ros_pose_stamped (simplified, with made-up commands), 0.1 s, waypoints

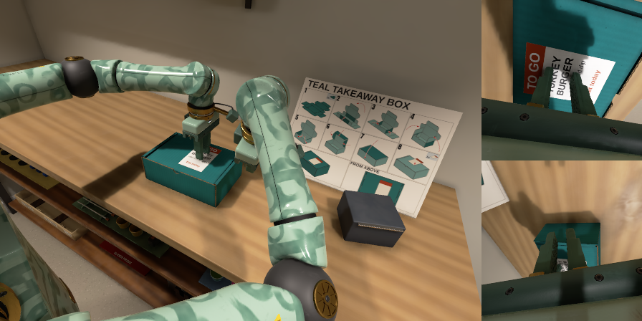R 562 -102 160, 29 24 -92, -90 -26 -35, 14. L 568 82 95, 1 0 -100, -96 -27 -1, 25. Base. Camera 174 -379 523, 62 50 -60, 66 -74 6
right_pose: {position: {x: 0.5617, y: -0.1022, z: 0.1596}, orientation: {x: -0.792, y: 0.579, z: -0.047, w: 0.188}}
right_gripper: {position: 0.0141}
left_pose: {position: {x: 0.5680, y: 0.0823, z: 0.0948}, orientation: {x: -0.798, y: 0.603, z: -0.002, w: 0.004}}
left_gripper: {position: 0.0250}
base: {forward: 0.0000, left: 0.0000, turn_left: 0.000}

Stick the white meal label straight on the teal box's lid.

right_pose: {position: {x: 0.5857, y: -0.1442, z: 0.1696}, orientation: {x: -0.798, y: 0.588, z: 0.009, w: 0.134}}
left_pose: {position: {x: 0.5611, y: 0.0827, z: 0.0999}, orientation: {x: -0.798, y: 0.603, z: 0.001, w: 0.001}}
left_gripper: {position: 0.0244}
base: {forward: 0.0001, left: 0.0000, turn_left: 0.001}
